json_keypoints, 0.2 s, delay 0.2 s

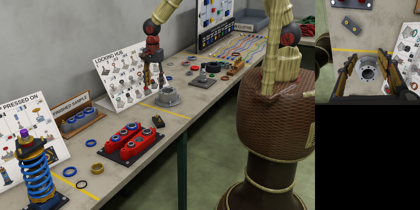R 478 372 162, 0 2 -100, 93 36 0, 61. Base. Camera -621 1229 799, 69 -54 -48, -64 -77 -5
{"arm": {"points": [478.9, 370.4, 281.6, 440.7, 357.8, 161.5, 516.3, 386.8, 161.7]}, "base": [0.0, 0.0, 0.000]}

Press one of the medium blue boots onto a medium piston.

{"arm": {"points": [532.2, 285.1, 281.8, 494.3, 270.5, 161.8, 569.3, 301.1, 161.8]}}
